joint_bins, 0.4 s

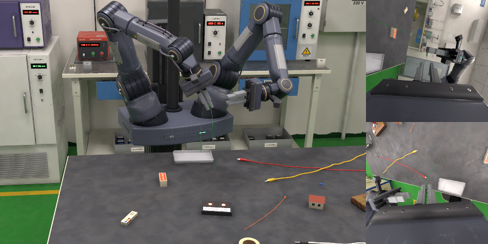R joints 0 21 24 94 -5 60 34, 459 -46 259, 8 45 -89, -16 -88 -46, 4. L joints 2 27 -8 112 72 78 137, 431 51 260, 6 -100 -8, 12 -7 99, 14. Torso joints 483. Base. Camera 1890 -707 829, -86 34 -37, 36 93 2

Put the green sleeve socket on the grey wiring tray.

129 119 130 147 119 120 111 0 141 126 121 118 114 147 133 115 128 128 128 128
